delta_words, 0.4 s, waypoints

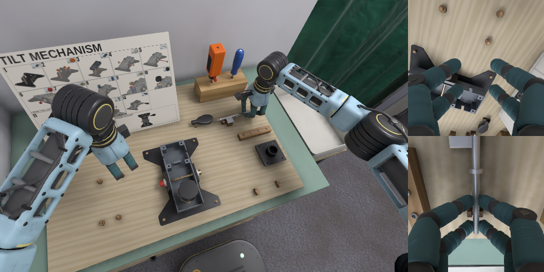R 241 649 469, 0 100 0, -34 0 94, 2, tips 19 -9 131, 19 9 131, -19 9 131, -19 -9 131. L -155 528 203, 2 100 -1, -64 2 77, 34, tips 19 25 131, 19 -25 131, -19 -25 131, -19 25 131. Base. Camera 692, 9 87 48, 99 -11 0

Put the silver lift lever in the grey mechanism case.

R up 15 near 1 tipaway 0 close 2t500515493i500479488m500479488r500520489 L right 0 open 1t500500500i500500500m500501500r500500500 B500500500
